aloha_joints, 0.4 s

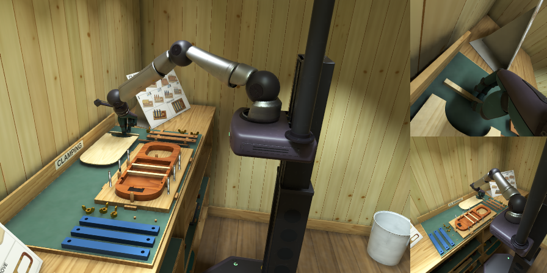R joints 25 78 24 53 108 -61 -67, 669 -268 31, 0 0 -100, -1 -100 0, 5, tips 15 36 124, 24 56 125, 7 56 125, -10 43 56, -22 42 51. Torso joints 838. Base. Camera 125 1067 647, 11 -91 -41, -99 -14 5
[0.437, 1.364, 0.414, 0.920, 1.877, -1.071, -1.166, 0.06, 0.015, 0.036, 0.124, 0.024, 0.056, 0.125, 0.007, 0.056, 0.125, -0.010, 0.043, 0.056, -0.022, 0.042, 0.051, 0.838, 0.000, 0.000, 0.000]

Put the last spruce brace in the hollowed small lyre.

[0.481, 1.186, 0.416, 1.152, 1.851, -0.956, -1.239, 0.00, 0.015, 0.045, 0.121, 0.023, 0.051, 0.123, 0.006, 0.051, 0.123, -0.011, 0.042, 0.056, -0.022, 0.042, 0.051, 0.839, 0.000, 0.000, 0.000]
